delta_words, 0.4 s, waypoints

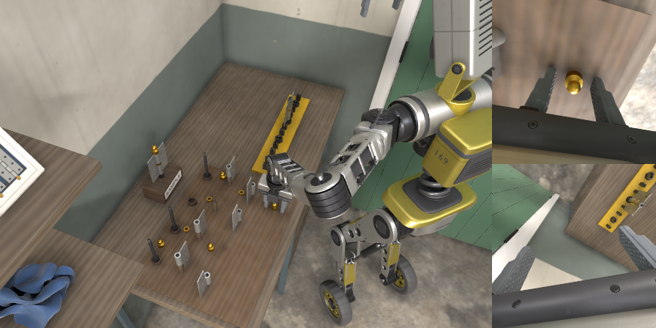R 420 605 1158, 0 100 0, -92 0 -40, 110. L 98 1059 728, 0 100 0, 93 0 -38, 46. Base. Camera 1082, 0 76 65, 100 0 0

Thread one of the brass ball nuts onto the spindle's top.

R right 0 L up 1 tipaway 0 close 46 B500500500
